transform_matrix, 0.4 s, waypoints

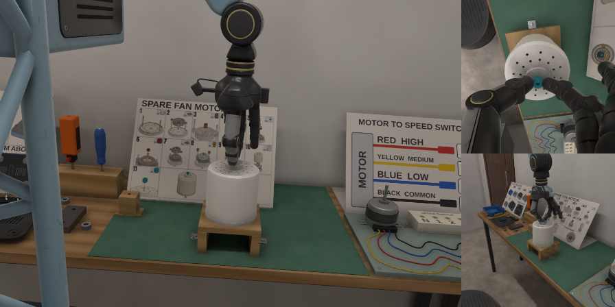R 563 -232 1004, 4 0 -100, 99 -12 4, 11, tips 0 -18 175, 30 95 176, 0 16 177, -30 95 176. Base. Camera -286 -278 1285, 95 6 -32, 9 -99 6
matrix: 0.123 0.992 0.036 0.563 0.992 -0.123 -0.005 -0.232 0.000 0.036 -0.999 1.004; gripper: 0.011; thumb: 0.000 -0.018 0.175; index: 0.030 0.095 0.176; middle: 0.000 0.016 0.177; ring: -0.030 0.095 0.176
base: 0.000 0.000 0.000

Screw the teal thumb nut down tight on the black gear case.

matrix: 0.155 0.987 0.036 0.563 0.988 -0.155 -0.006 -0.232 0.000 0.036 -0.999 1.001; gripper: 0.000; thumb: 0.000 -0.001 0.168; middle: 0.000 -0.012 0.164
